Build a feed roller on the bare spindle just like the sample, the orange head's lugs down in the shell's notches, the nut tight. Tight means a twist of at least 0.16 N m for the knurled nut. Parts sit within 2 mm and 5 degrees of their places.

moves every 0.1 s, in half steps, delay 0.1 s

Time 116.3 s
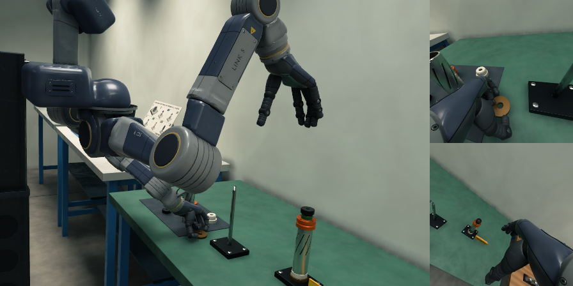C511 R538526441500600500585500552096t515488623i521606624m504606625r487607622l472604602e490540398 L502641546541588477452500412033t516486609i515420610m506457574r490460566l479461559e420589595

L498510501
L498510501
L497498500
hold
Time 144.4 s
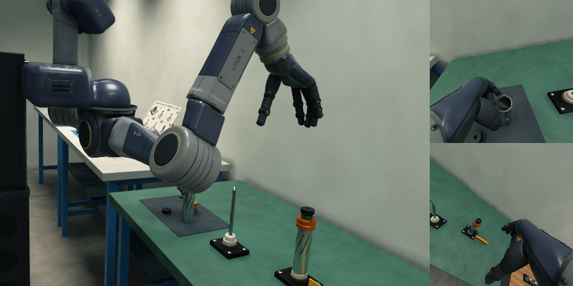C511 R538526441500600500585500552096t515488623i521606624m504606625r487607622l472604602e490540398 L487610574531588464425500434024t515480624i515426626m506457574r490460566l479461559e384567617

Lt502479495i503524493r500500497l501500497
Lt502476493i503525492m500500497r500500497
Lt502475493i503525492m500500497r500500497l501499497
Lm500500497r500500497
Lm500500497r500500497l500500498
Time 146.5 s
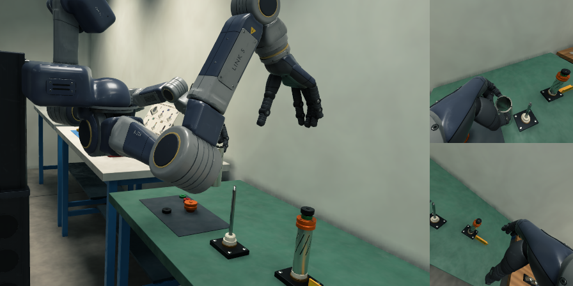C511 R538525441500600500585500552096t515488623i521606624m504606625r487607622l472604602e490540398 L510562544523588459413500451022t514479624i514429625m507455563r490457556l478458551e423538612

L550450432500508500500
L550464432
L537484449500502497500e548484455
L524492466500500497500e527490473
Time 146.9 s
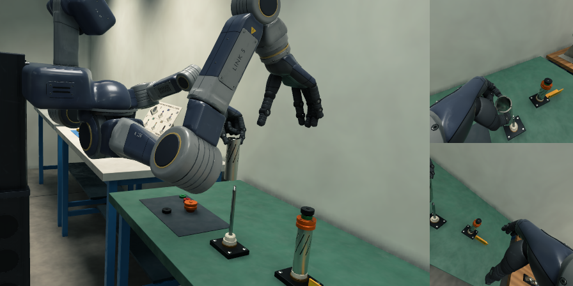C511 R538526441500600500585500552096t515488623i521606624m504606625r487607622l472604602e490540398 L521554530520588458410499456022t514479624i514429625m507455563r490457556l478458551e438531601

L508496485e515494484
hold
L495498504
hold
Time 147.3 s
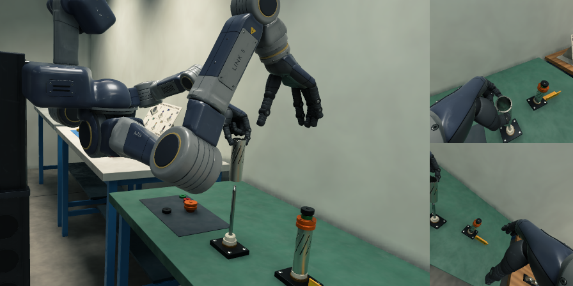C511 R538526441500600500585500552096t515488623i521606624m504606625r487607622l472604602e490540398 L524553527521588458410500455022t514479624i514429625m507455563r490457556l478458551e442529597

hold
hold
hold
hold
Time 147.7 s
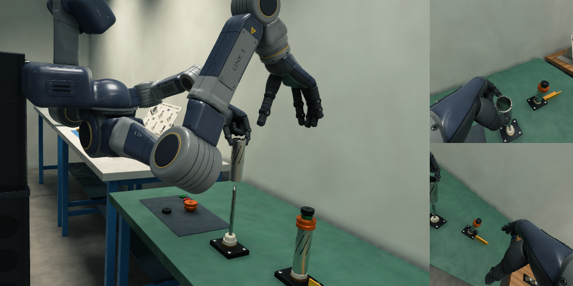C511 R538526441500600500585500552096t515488623i521606624m504606625r487607622l472604602e490540398 L524554527521588458410500455022t514479624i514429625m507455563r490457556l478458551e442529597

hold
L494510500
L494528500
L496548501
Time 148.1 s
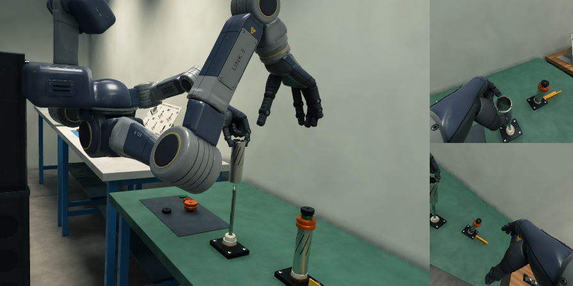C511 R538526441500600500585500552096t515488623i521606624m504606625r487607622l472604602e490540398 L524556527521588458411500455022t514479624i514429625m507455563r490457556l478458551e442530597

L498562501e500532506
L497576500e498536507
L496580501e498544507
L494582500e498544504
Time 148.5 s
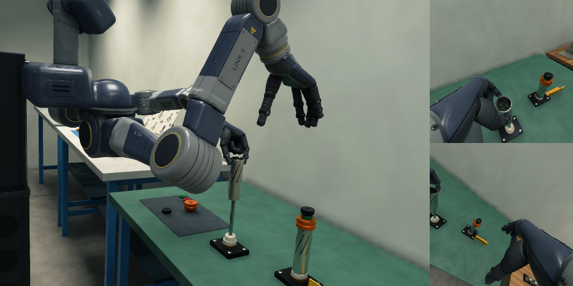C511 R538526441500600500585500552096t515488623i521606624m504606625r487607622l472604602e490540398 L524571526521588458410500455022t514479624i514429625m507455563r490457556l478458551e441537598

Re504502502 L494582500e498544501
L496580501e499546498
L498572501e497538500
L496558501
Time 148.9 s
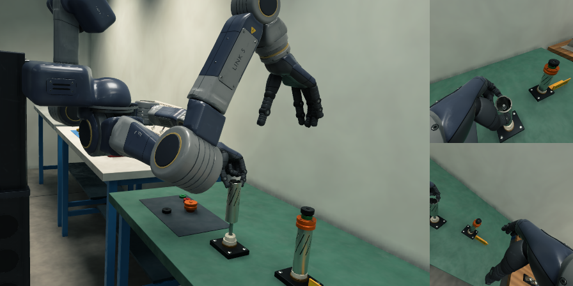C511 R538526441500600500585500552096t515488623i521606624m504606625r487607622l472604602e491540398 L524589526521588458410500455022t514479624i514429625m507455563r490457556l478458551e441547599

L496534501
L496514501
Lt504475493
hold
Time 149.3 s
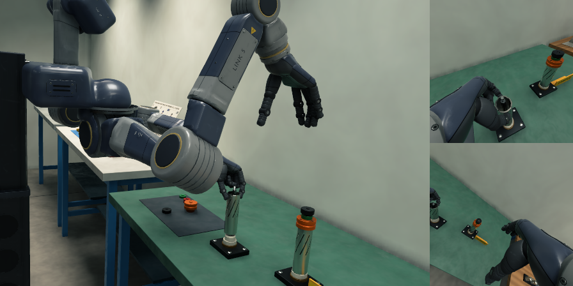C511 R538526441500600500585500552096t515488623i521606624m504606625r487607622l472604602e491540398 L524596526521588458410500455022t514479624i514429625m507455563r490457556l478458551e440552599

hold
hold
hold
L497500500
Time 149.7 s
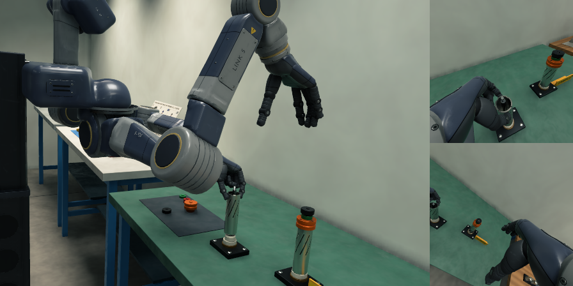C511 R538526441500600500585500552096t515488623i521606624m504606625r487607622l472604602e491540398 L524596526521588458411500455022t515479624i514429625m507455563r490457556l478458551e440552599

L497506500
L497508500
L498508501
L497508503
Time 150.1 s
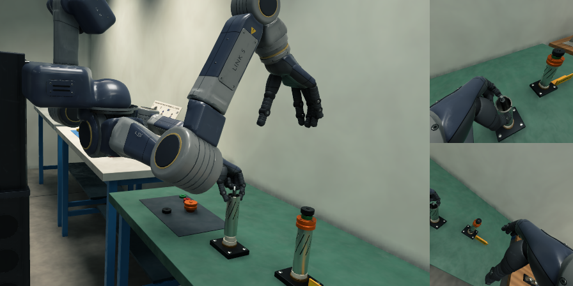C511 R538526441500600500585500552096t515488623i521606624m504606625r487607622l472604602e491540398 L524598526521588458410500455022t515479624i514429625m507455563r490457556l478458551e440553599

L496508501
L496506501
L496506501
L497506503
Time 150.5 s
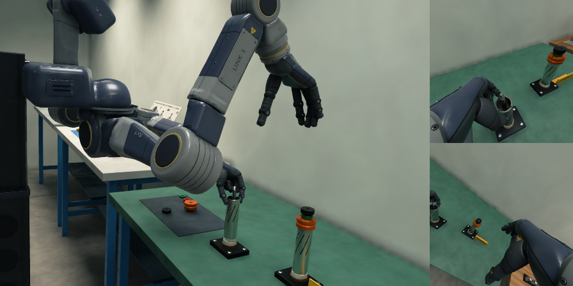C511 R538526441500600500585500552096t515488623i521606624m504606625r487607622l472604602e491540398 L524600526521588458410500455022t515479624i514429625m507455563r490457556l478458551e440554599

L498508501e502500499
L497508500e502500499
L497506500e502502499
L496504501
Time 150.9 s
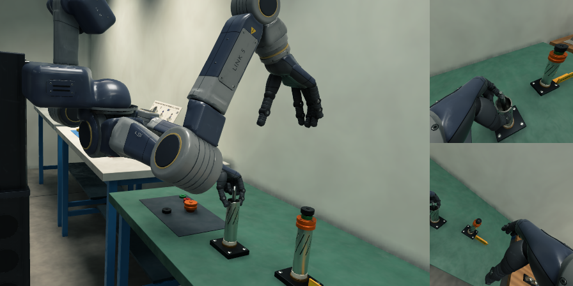C511 R538526441500600500585500552096t515488623i521606624m504606625r487607622l472604602e491540398 L524602526521588458411500455022t516479624i514429625m507455563r490457556l478458551e440555599

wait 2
Lt501481495i503519495
L497502500t500493499i501506499
L497500500t500501500i500499500
L497498500t500502500i500498500
L497498500t500503500i500497500
L496494501t500504500i500496500
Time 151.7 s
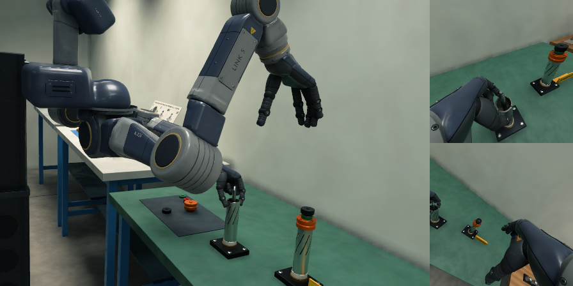C511 R538526441500600500585500552096t515488623i521606624m504606625r487607622l472604602e491540398 L524602526521588458411500455025t516481624i515427625m507455563r490457556l478458551e440555599

L492480507t500509500i500490500m500501505r500502504l500502504
L489464518m500502507r500501503l500501503
L479454537t499505500m500501509r500502507l501502506e474472528
L468454557m500500506r500500504l501501504e453468544
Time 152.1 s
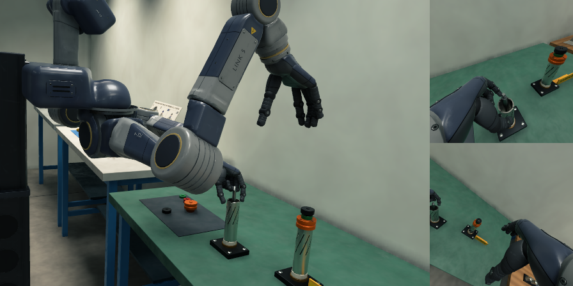C511 R538526441500600500585500552096t515488623i521606624m504606625r487607622l472604602e491540398 L523598528521588458411500455036t516489624i515418625m507457567r490458559l478460554e439553600

L459476578500496500500m500499504r500500504l500500503e437488547
L453502589501494502500i500499500r500500502l500500502e424500550
L450524592501492502500r500500502e419512544
L451532590503490503500t500501500i500499500m500500501e422512536
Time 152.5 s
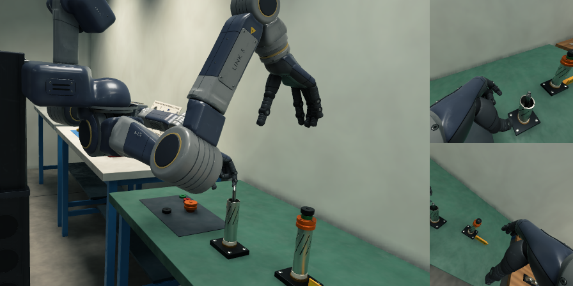C511 R538526441500600500585500552096t515488623i521606624m504606625r487607622l472604602e491540398 L515593544522588459412500453039t515490624i515417625m507456573r490459564l478460558e426550610

L454534588503490503500r500501501l501500501e420516530
L453536586503490503500t500501500i500499500r500501501e420514524
L452536587503490503500t500501500i500499500e419510520
L453536589501490502500t500501500i500498500e420508514
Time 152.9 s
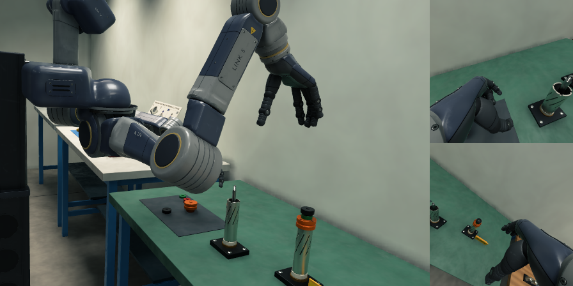C511 R538526441500600500585500552096t515488623i521606624m504606625r487607622l472604602e491540398 L506601563523590462416500447040t515491624i515416625m507456574r490460565l479461559e408553617

L453536589503490500500t500501500e423506509
L453536589504490502500t500502500
L454538588503490503500
L456540586503490503500i500499500e438504499
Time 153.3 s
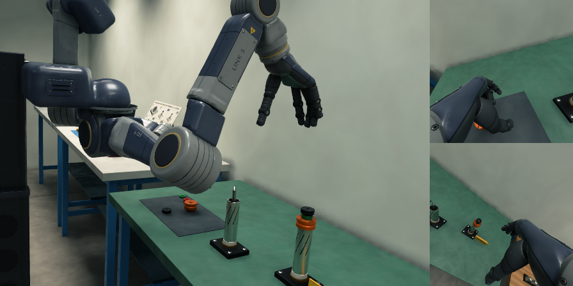C511 R538526441500600500585500552096t515488623i521606624m504606625r487607622l472604602e491540398 L496609583525590466420500440042t515492624i515414625m507456574r490460566l479461559e391555620

L458546579503490500500e448506495
L464550571503490500500
L477546544501494502500
L490536519
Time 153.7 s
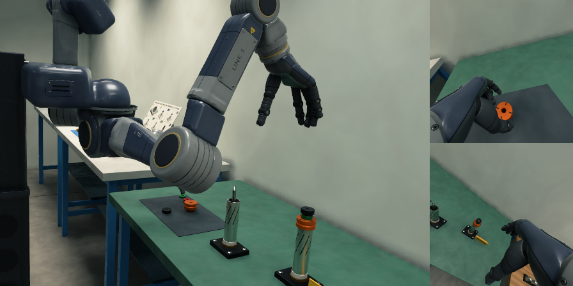C511 R538525441500600500585500552096t515488623i521606624m504606625r487607622l472604602e491540398 L488619601527591469424500434044t515493624i515413625m507456574r490460566l479461559e379557619

L497518505
hold
L499498498
hold
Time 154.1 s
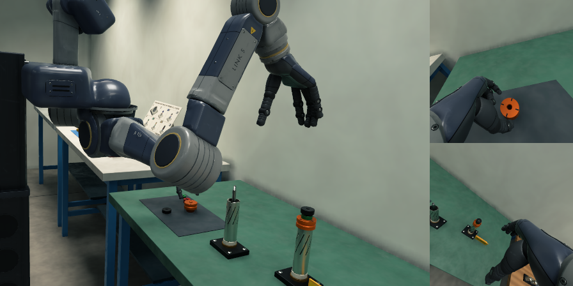C511 R538526441500600500585500552096t515488623i521606624m504606625r487607622l472604602e491540398 L487624603526592470425500434044t515493624i515413625m507456574r490460566l479461559e378559618

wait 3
L502500499
hold
hold
L497498500
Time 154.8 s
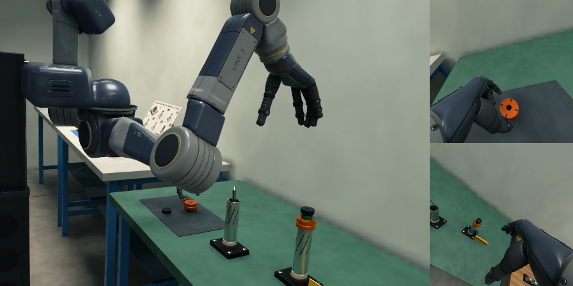C511 R538526441500600500585500552096t515488623i521606624m504606625r487607622l472604602e491540398 L487624603526592470425500434044t515493624i515413625m507456574r490460566l479461559e378560618

hold
L500504497
L503516492
L505526490
L505528493
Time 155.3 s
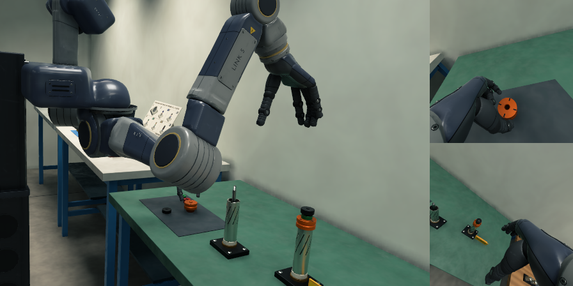C511 R538526441500600500585500552096t515488623i521606624m504606625r487607622l472604602e491540398 L488627602526591469425500434044t515493624i515413625m507456574r490460566l479461559e379561618

L502528496
L500526497
L499518498e506508498
hold
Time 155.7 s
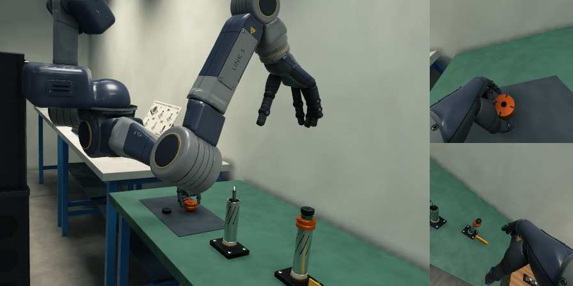C511 R538526441500600500585500552096t515488623i521606624m504606625r487607622l472604602e491540398 L489633601526591469425500434044t515493624i515413625m507456574r490460566l479461559e380566616

hold
hold
Lt500496500i500505500
hold
Lt500496500i500505500
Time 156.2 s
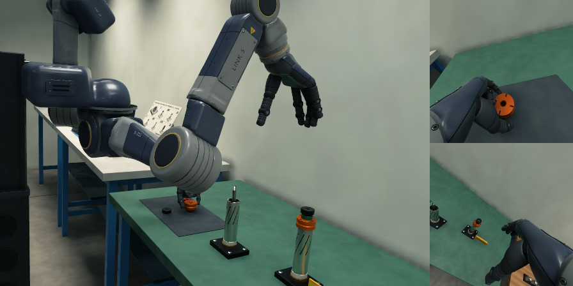C511 R538526441500600500585500552096t515488623i521606624m504606625r487607622l472604602e491540398 L489633601526592470425500434041t515492624i515416625m507456574r490460566l479461559e380566616

Lt500496500i500505500
Li500505500
Lt500497500i500505500
Lt500497500i500505500
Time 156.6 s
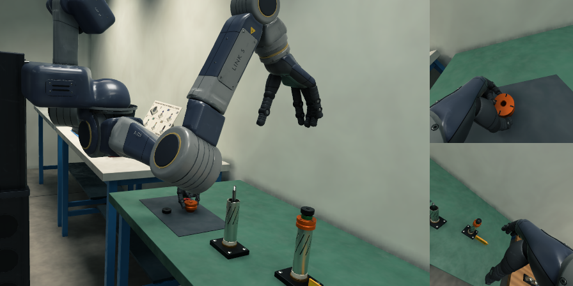C511 R538526441500600500585500552096t515488623i521606624m504606625r487607622l472604602e491540398 L489633601526592470425500434033t515487624i515422625m507456574r490460566l479461559e380566616

Lt500496500i501500500
Lt500496500
Lt501495499i501506499
Lt501487498i501517497m500500497r500500498l500500498
Lt502479496i503525495r500500497
Lt502477495i503525494m500500497l501500497
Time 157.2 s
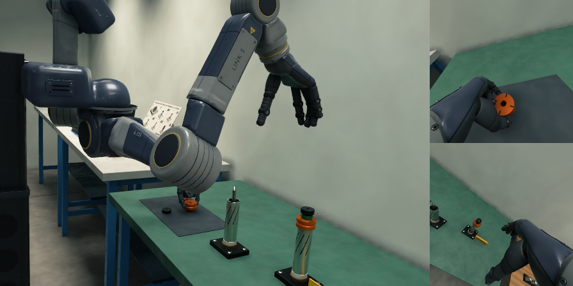C511 R538526441500600500585500552096t515488623i521606624m504606625r487607622l472604602e491540398 L489633601526592470425500434030t515484624i515423625m507456573r490460565l479461559e380566616

Lt502475495i503525494m500500497r500500497
Lm500500497r500500497l501499498
L497496500m500500497l500500498
L499488498m500500497r500500497l500500498
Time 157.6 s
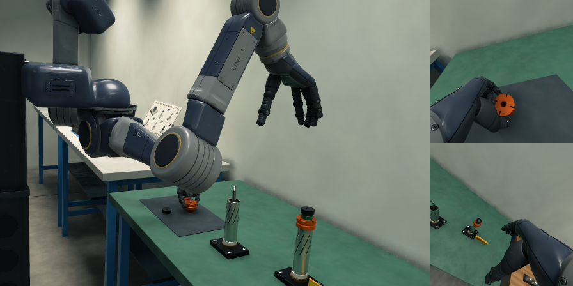C511 R538526441500600500585500552096t515488623i521606624m504606625r487607622l472604602e491540398 L489633601526592470425500434029t515484624i516425625m507456569r490460561l479460556e380566616

L499472498
L505450488t503475495m500500497r500499497l500499498
L513430470500504500500e519464513
L522420452500508500500e532456515
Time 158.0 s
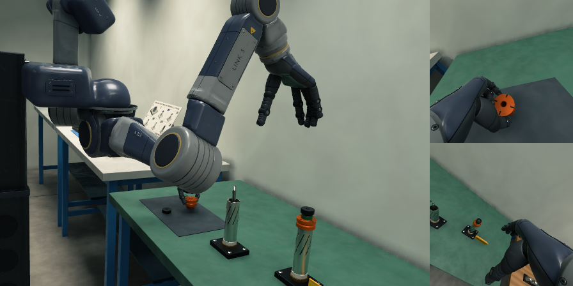C511 R538526441500600500585500552096t515488623i521606624m504606625r487607622l472604602e491540398 L489627600526591470425500434029t515484624i516425625m507456566r490460559l479460553e380564617

L528422441500514500500m500499498r500499499l500499498e543454513
L533428434500518500500e549456510
L534432430500516500500e556460507
L533434429500516500500i502524494r500499499e558464502
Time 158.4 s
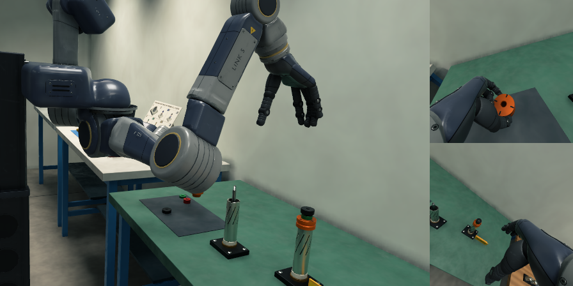C511 R538526441500600500585500552096t515488623i521606624m504606625r487607622l472604602e491540398 L495611588523592467419500441029t515484624i516425625m507455563r490459557l478459551e389554620

L533434429499516498500e561464497
L534436430499514498500e561466494
L534436430500514500500e567464489
L534434430500516500500e566464487
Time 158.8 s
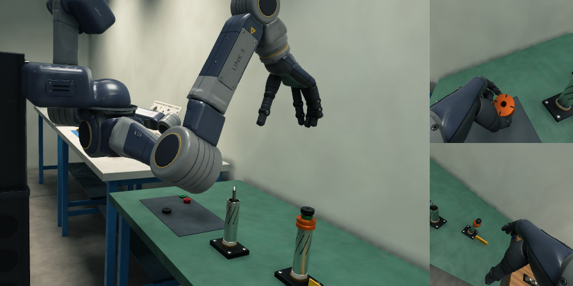C511 R538526441500600500585500552096t515488623i521606624m504606625r487607622l472604602e491540398 L503597572520591465413500451029t515484624i515425625m507455563r490458556l478459551e402546619

L534434430499516498500
L535438427499514498500e564464476
L535442424500514500500
L538450422500514500500
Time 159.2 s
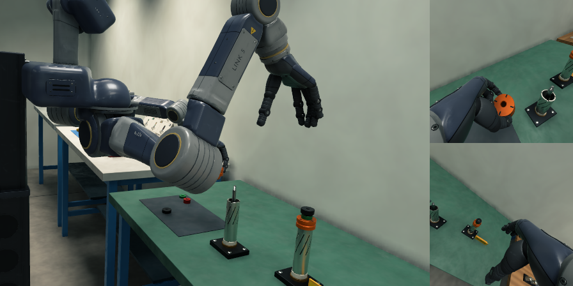C511 R538526441500600500585500552096t515488623i521606624m504606625r487607622l472604602e491540398 L511584557516591463408500461029t515484624i515425625m507455563r490458556l478459551e416538615

L539466420e574482460
L533484431e562484462
L522492452500502497500
L507498475
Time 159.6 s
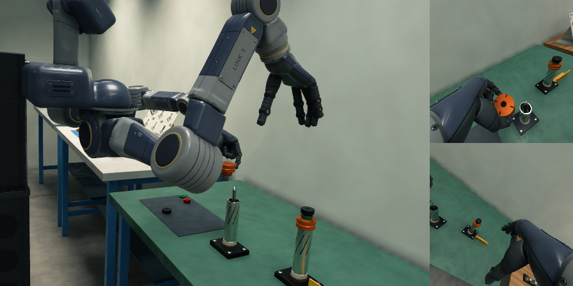C511 R538525441500600500585500552096t515488623i521606624m504606625r487607622l472604602e491540398 L519576540513591462406499467029t515484624i515425625m507455563r490458556l478459551e431534607

L501498492
hold
hold
hold
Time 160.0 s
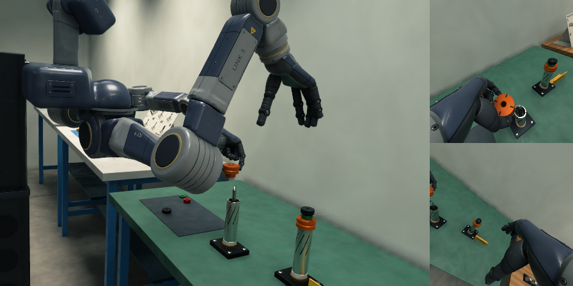C511 R538526441500600500585500552096t515488623i521606624m504606625r487607622l472604602e491540398 L521576536513591462405500468029t515484624i515425625m507455563r490458556l478459551e434534605

hold
hold
L494498502
hold
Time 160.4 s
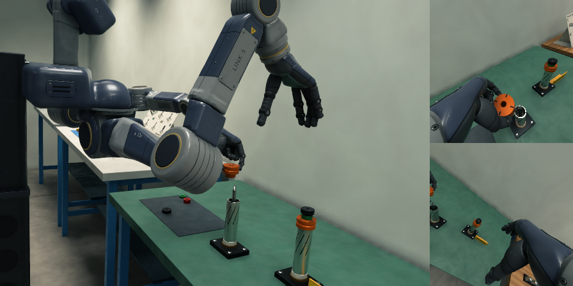C511 R538526441500600500585500552096t515488623i521606624m504606625r487607622l472604602e491540398 L521576536513591462405500468029t515484624i515425625m507455563r490458556l478459551e434534605

hold
hold
L502500487
L507502475
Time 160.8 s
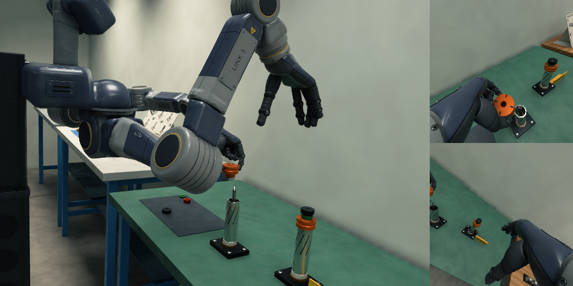C511 R538526441500600500585500552096t515488623i521606624m504606625r487607622l472604602e491540398 L520576536513591462405500468029t515484624i515425625m507455563r490458556l478459551e433534605

L512504465
L512504463500498500500
L509508468e524500479
L506514479e517502486
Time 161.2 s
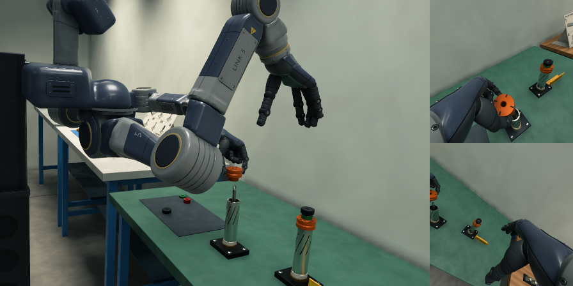C511 R538526441500600500585500552096t515488623i521606624m504606625r487607622l472604602e491540398 L523577529513591462406500467029t515484624i515425625m507455563r490458556l478459551e439535601

L499518490e509506492
L496522498
L496520501
L497520500
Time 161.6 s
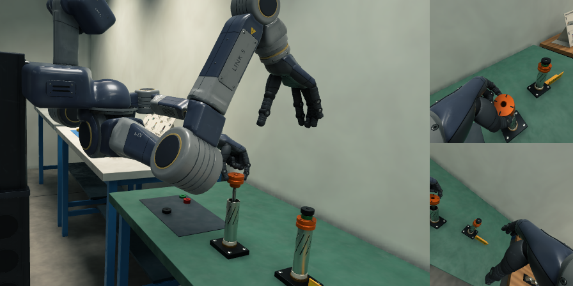C511 R538526441500600500585500552096t515488623i521606624m504606625r487607622l472604602e491540398 L524582526513591462406500467029t515484624i515425625m507455563r490458556l478459551e441536599

L497520500
L496520501
L496520501
L496520501
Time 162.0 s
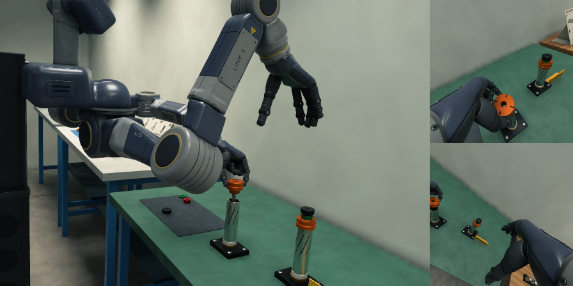C511 R538526441500600500585500552096t515488623i521606624m504606625r487607622l472604602e491540398 L524587526513591462406500467029t515484624i515425625m507455563r490458556l478459551e441539599

L497520500
L497520500e503508497
L497518500e503506497
L496516501e502506499
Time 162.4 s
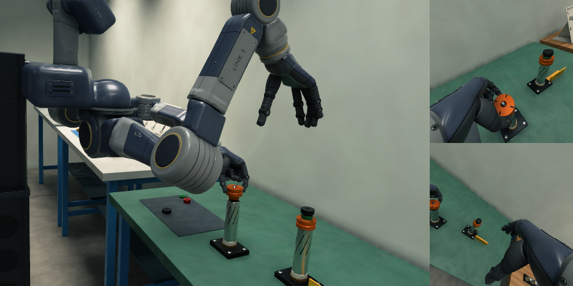C511 R538526441500600500585500552096t515488623i521606624m504606625r487607622l472604602e491540398 L524592526513591462406500467029t515484624i515425625m507455563r490458556l478459551e442541599

L496510501
hold
hold
hold
L498502501
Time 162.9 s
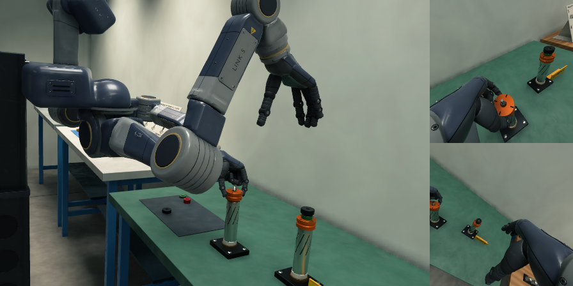C511 R538526441500600500585500552096t515488623i521606624m504606625r487607622l472604602e491540398 L524594526513591462406500467029t515484624i515425625m507455563r490458556l478459551e442542599

L498506501
L497506500
L496506501
L496506501
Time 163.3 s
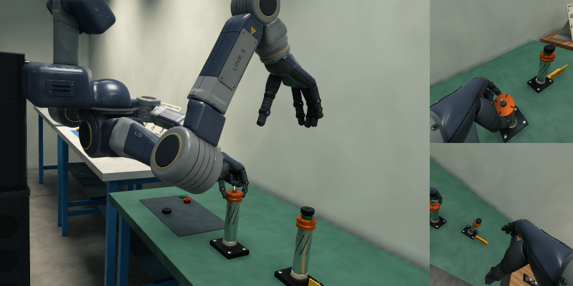C511 R538526441500600500585500552096t515488623i521606624m504606625r487607622l472604602e491540398 L524595526513591462406500467029t515484624i515425625m507455563r490458556l478459551e442543599

L497508503
hold
L496498501
hold
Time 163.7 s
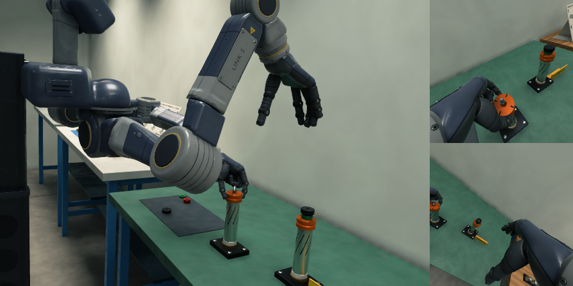C511 R538525441500600500585500552096t515488623i521606624m504606625r487607622l472604602e491540398 L524596526514591461406500467029t516484624i515425625m507455563r490458556l478459551e442544599

L497498500
L497498500
hold
hold
Lt501478496i503521496r499499500
